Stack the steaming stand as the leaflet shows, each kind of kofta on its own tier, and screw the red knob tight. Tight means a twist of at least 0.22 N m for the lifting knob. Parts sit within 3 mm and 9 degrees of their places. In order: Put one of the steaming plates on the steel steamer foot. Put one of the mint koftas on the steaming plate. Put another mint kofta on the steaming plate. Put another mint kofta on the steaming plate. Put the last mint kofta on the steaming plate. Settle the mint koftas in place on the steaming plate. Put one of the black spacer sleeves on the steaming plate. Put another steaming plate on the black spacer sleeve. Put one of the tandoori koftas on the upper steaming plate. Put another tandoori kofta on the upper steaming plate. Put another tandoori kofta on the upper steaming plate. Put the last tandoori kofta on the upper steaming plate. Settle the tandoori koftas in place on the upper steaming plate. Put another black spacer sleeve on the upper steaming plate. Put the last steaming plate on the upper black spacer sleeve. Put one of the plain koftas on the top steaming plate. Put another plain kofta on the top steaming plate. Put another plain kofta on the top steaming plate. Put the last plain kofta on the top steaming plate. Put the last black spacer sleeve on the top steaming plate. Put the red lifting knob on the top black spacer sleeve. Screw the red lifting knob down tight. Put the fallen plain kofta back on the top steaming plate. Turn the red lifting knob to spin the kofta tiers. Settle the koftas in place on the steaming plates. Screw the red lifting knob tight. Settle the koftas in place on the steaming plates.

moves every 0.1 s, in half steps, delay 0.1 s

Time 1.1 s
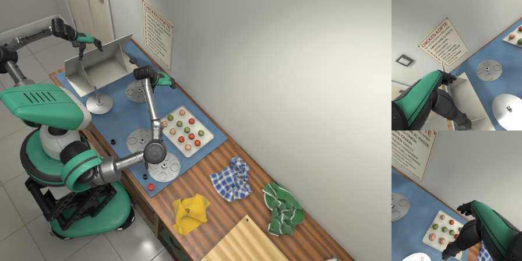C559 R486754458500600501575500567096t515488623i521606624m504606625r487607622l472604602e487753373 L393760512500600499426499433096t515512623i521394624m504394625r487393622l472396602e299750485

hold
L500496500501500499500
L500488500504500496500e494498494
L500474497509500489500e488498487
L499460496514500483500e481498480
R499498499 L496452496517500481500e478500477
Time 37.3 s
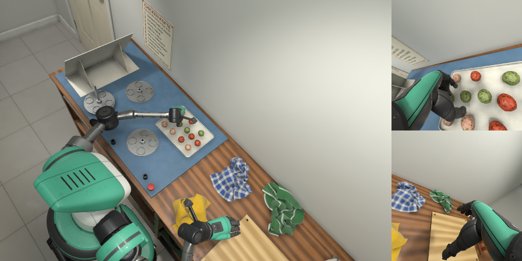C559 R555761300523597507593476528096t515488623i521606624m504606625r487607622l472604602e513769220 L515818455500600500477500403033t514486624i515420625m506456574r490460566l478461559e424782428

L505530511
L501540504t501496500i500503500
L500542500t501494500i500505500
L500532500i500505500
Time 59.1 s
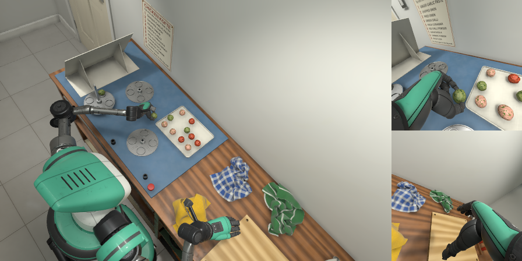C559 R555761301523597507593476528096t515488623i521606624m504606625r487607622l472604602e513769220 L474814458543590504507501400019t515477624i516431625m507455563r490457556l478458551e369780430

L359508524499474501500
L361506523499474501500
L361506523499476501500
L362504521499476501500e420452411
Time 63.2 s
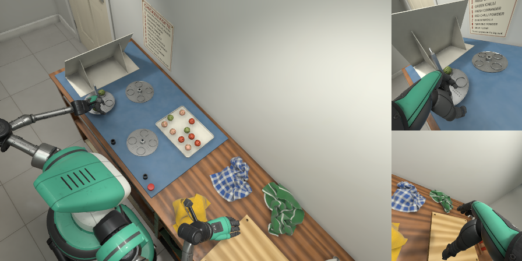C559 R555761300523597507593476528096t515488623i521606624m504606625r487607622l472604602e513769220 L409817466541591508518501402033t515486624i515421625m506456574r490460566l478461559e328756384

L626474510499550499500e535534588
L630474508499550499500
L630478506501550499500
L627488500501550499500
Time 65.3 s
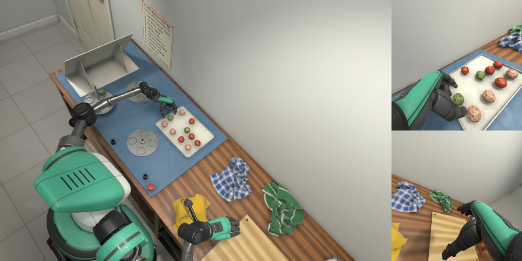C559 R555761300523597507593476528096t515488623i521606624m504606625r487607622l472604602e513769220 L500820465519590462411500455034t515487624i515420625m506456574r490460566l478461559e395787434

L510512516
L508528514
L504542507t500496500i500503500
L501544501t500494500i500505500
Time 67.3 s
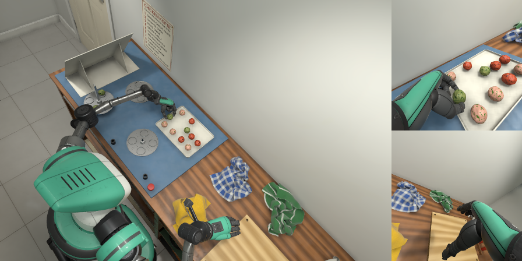C559 R556762301523597507593476528096t515488623i521606624m504606625r487607622l472604602e513769220 L500827468520591463412500453019t515477624i515430625m506456567r491460560l479460554e397789433

L410468487500464500500t501489498m500500497r499499498l500499498e380468493
L384482483500456500500e358458479
L370488483497450500500
L369488484497448500500m500499499r500499499l500499499
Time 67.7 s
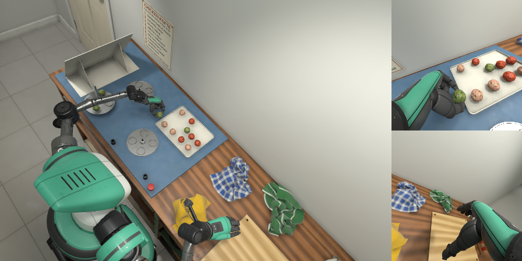C559 R555761301523597507593476528096t515488623i521606624m504606625r487607622l472604602e513769220 L482821465528591470427501432018t515477624i515430626m506456564r490459557l478459552e375783431

L369478487499448501500
L371468490499448501500
L371458493499448501500r500499499
L373456497497448500500
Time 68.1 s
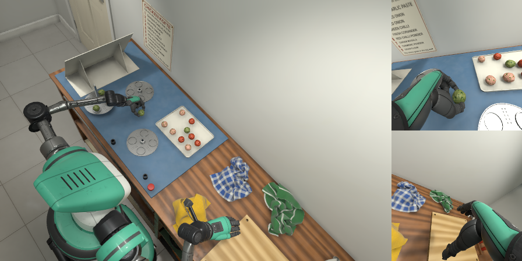C559 R555761300523597507593476528096t515488623i521606624m504606625r487607622l472604602e513769220 L456815463538591482456501410019t515477624i515430626m506455563r490458557l478458551e350772419

L374458499497448500500
L378462500499448501500e441462412
L381468503499448501500
L384478506499448501500
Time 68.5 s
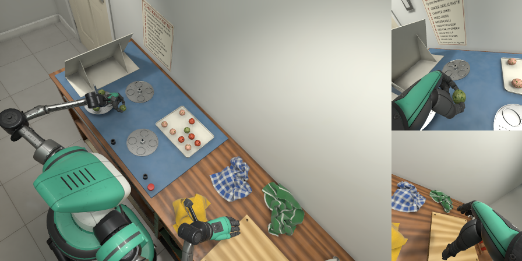C559 R555761300523597507593476528096t515488623i521606624m504606625r487607622l472604602e513769220 L431807464542591497491501400019t515477624i515430626m506455563r490458556l478458551e335761401

L385488510499448501500
L391498513499448501500
L395506520497446500500
L402514528499446501500
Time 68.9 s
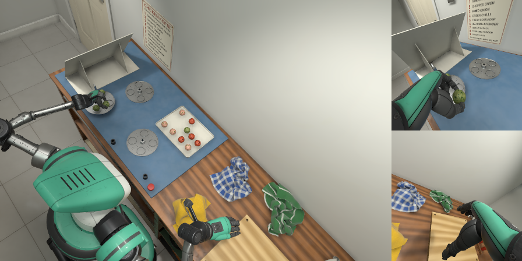C559 R555761300523597507593476528096t515488623i521606624m504606625r487607622l472604602e513769220 L409805466541591512527500404019t515477624i515430626m506455563r490458556l478458551e328756385

L407522536499446501500
L414530546499448501500e503502511
L422536558499450501500e508510531
L435540565499452501500
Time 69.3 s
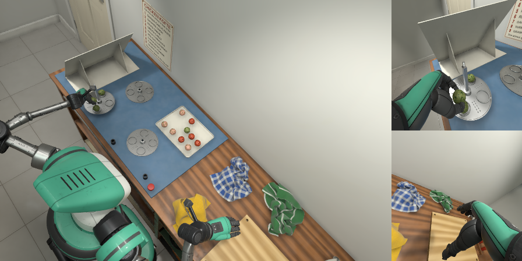C559 R555761300523597507593476528096t515488623i521606624m504606625r487607622l472604602e512769220 L390809474534591525560499420019t515477624i515430626m506455563r490458556l478458551e327754382

L451540561499460501500
L468530550500470500500
L482518531501482501500
L494506514t500489498i502512497r500499500
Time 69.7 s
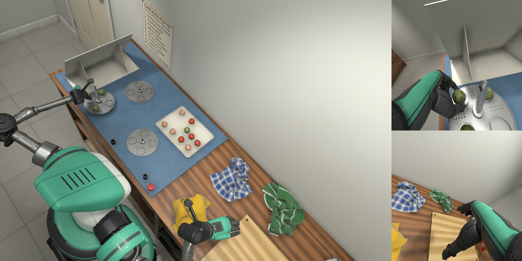C559 R555761301523597507593476528096t515488623i521606624m504606625r487607622l472604602e513769220 L381817485527591532578499437019t515476624i515430626m506455563r490458556l478458551e330756391

hold
L500500500
hold
hold
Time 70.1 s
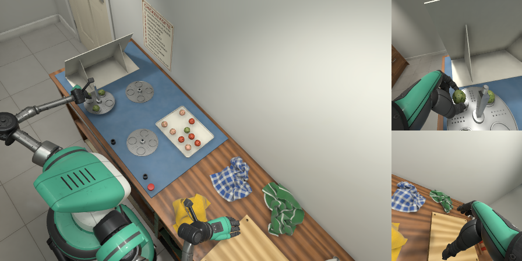C559 R555761300523597507593476528096t515488623i521606624m504606625r487607622l472604602e513769220 L380817486526591533579500439019t514477624i515431625m506455563r490457556l478458551e331757393

hold
L501512499t501490498i501509498
L502526496t501492498i501507498
L502534496t501494499i501505499
L500530497t500496499i500504499m500500501
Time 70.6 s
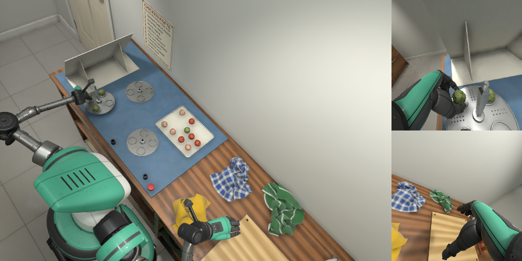C559 R555761300523597507593476528096t515488623i521606624m504606625r487607622l472604602e513769220 L381820486526591533579500439019t514477624i515431625m506455563r490457556l478458551e331757393

L501520499t500499500i500502500m500500501
Lt500501500i499500500m500500499
Lt500501500i500499500m500500499
Lt500502500i500498500
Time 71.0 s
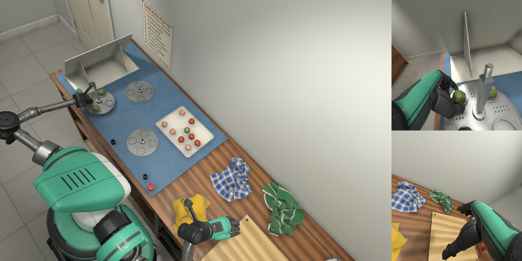C559 R555761300523597507593476528096t515488623i521606624m504606625r487607622l472604602e513769220 L381824486526591533579500438021t514478624i515430625m506455563r490457556l478458551e331757394

Lt500502500
L499500501t500505500i500495500m500500502r500501501l500501501
Lm500501506r500500503
Lt501503500m500502507r500501504l500502503
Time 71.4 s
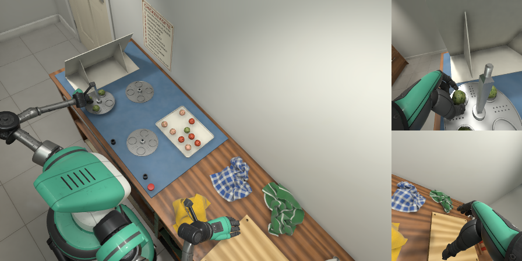C559 R555761300523597507593476528096t515488623i521606624m504606625r487607622l472604602e513769220 L381824486526591533579500438025t514481624i515427625m506455563r490457556l478458551e331757394

Lm500501507r500501503l501502506
L500486497t501500500i500499500m500500506r500503504
L502466493r500502504l500500503
L509450480499504501500l500500502
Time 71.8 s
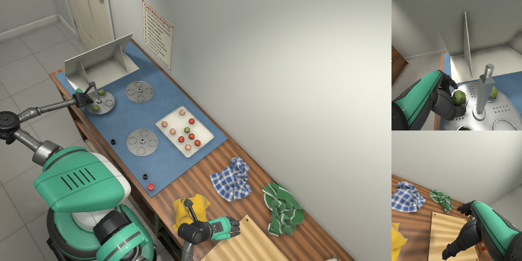C559 R555761300523597507593476528096t515488623i521606624m504606625r487607622l472604602e513769220 L381823486526591533579500438028t515484624i515424625m506457572r490459561l479461557e331757394

L523448461497510503500r500500502
L547460442494520506500r500500502
L578476428490532510500l501500501
L606484429487540512500t500503500i500497500r500500502e509510524
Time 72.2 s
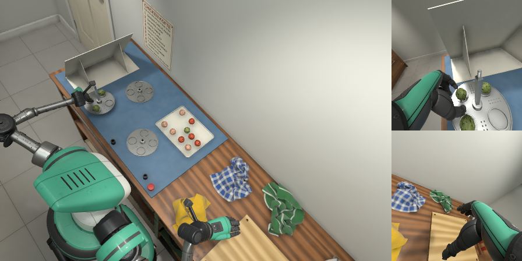C559 R555761300523597507593476528096t515488623i521606624m504606625r487607622l472604602e513769220 L385814479526592530575500433029t515484624i515423625m506457574r490460564l478461559e330755390

L626484440486546517500e521522557
L635484456487550518500i500497500e538534583
L639484466488550520500
L643488473491550520500
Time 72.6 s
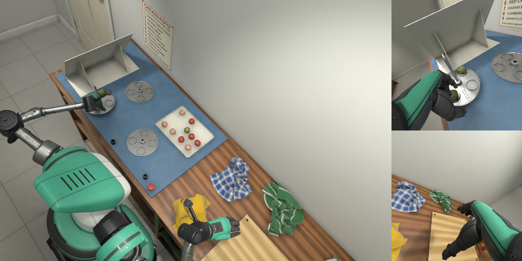C559 R555761300523597507593476528096t515488623i521606624m504606625r487607622l472604602e513769220 L409811466523596514551500414033t515486624i515420625m506457574r490460566l479461559e334758399

L646490479491550520500
L646496485494550520500
L647500489497548520500
L649506488500546520500e643572571
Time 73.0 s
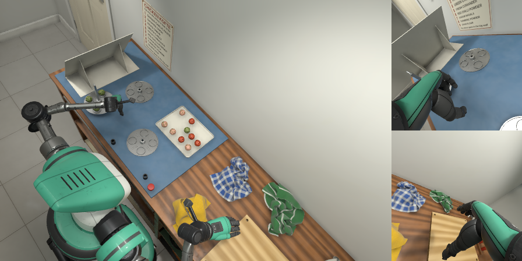C559 R555761300523597507593476528096t515488623i521606624m504606625r487607622l472604602e513769220 L437809461511599501519499402033t515486624i515420625m506457574r490460566l479461560e352772421

L649510488501546518500
L649512488502544517500
L647516486504542516500
L646518482505538517500
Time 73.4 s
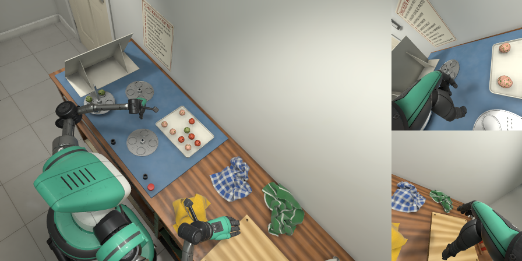C559 R555761301523597507593476528096t515488623i521606624m504606625r487607622l472604602e513769220 L466811459497600499488499401033t515486624i515420625m506457574r490460566l479461560e382785433

L646520479507536516500e633504494
L646520476508532514500e633496483
L645520472508528511500e631492472
L637522466508520511500e627492459
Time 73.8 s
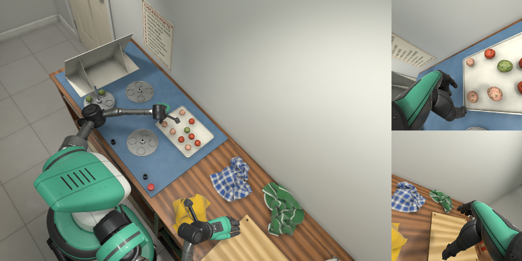C559 R555761301523597507593476528096t515488623i521606624m504606625r487607622l472604602e513769220 L495815455485599504463498407033t515486624i515420625m506457574r490460566l479461560e410786432

L627520462508514509500e620488449
L604516464507508507500e599486447
L573510472506504503500
L541506485504500502500
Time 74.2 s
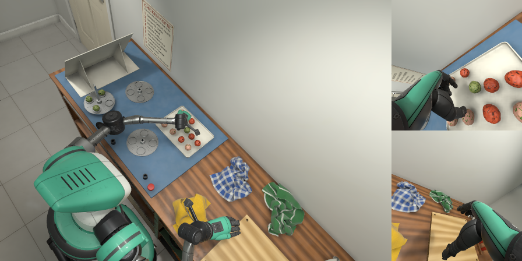C559 R556762300523597507593476528096t515488623i521606624m504606625r487607622l472604602e513769220 L520819448477597510453498412033t515486624i515420625m506457574r490460566l479461560e435784422

L516502496
L504502502
hold
hold
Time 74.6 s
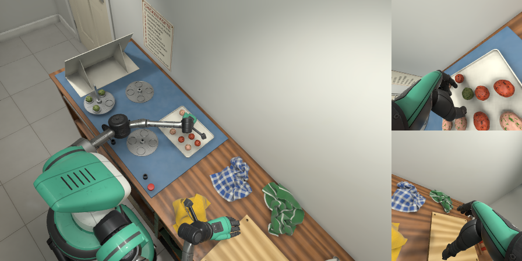C559 R555761300523597507593476528096t515488623i521606624m504606625r487607622l472604602e513769220 L526820446476596512453499412033t515486624i515420625m506457574r490460566l479461560e440783418

hold
L505504509
L511510514500502497500
L511526512
